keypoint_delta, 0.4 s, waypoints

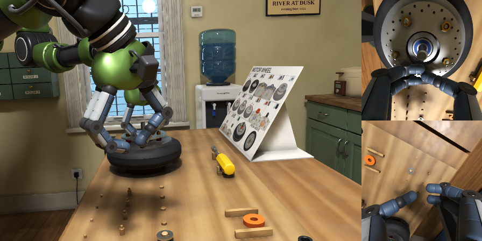R -76 115 414, 0 100 0, -81 0 -59, 16, tips 0 -17 130, 12 16 131, -12 16 131. L -99 180 742, -2 100 0, 99 2 12, 0, tips 0 7 127, 12 -4 128, -12 -5 129. Base. Camera 284, -1 18 98, 100 4 0

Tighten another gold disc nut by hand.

R500500500503500502496500496t500501500i500500500m500500500 L497501499507499486501500511t500495498i500501499m500502499 B500500500
